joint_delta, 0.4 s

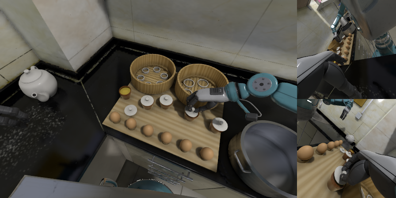R joints 67 57 -78 104 112 -43 -53, 442 -142 80, -1 26 -97, 18 95 25, 8, tips 16 34 124, 22 57 125, 4 57 125. L joints -32 54 68 127 113 -103 -52, 241 412 211, 1 0 -100, -37 93 0, 96, tips 15 12 123, 21 -106 124, 4 -106 125. Torso joints 289. Base. Head 6 54. Camera 148 8 534, 58 6 -81, 11 -99 0

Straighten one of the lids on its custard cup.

R562493475534418463616492t501506498i500496498m500497499 L500500500499500500499500 B500500500
